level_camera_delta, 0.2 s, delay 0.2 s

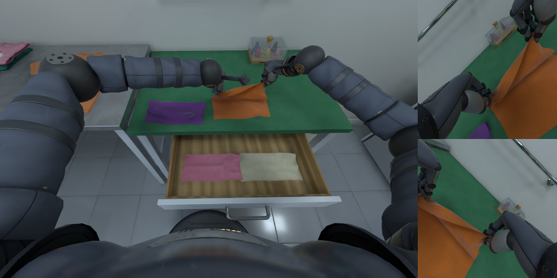R 233 424 545, -4 99 15, -23 -16 96, 0, tips 12 44 123, 21 48 125, 6 50 126, -13 47 122, -27 49 109. L 43 444 520, 3 99 16, -20 16 -97, 0, tips 19 -50 119, 22 -56 127, 5 -38 121, -12 -47 122, -28 -83 110. Base. Head 0 57. Camera 1266, 0 84 54, 100 0 0

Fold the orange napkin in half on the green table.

R499500533494500498500t508536478i497477488m499487492r500500500l500500500 L499498521494500501500t502477485i497531485m500502498r500500500 B500500500
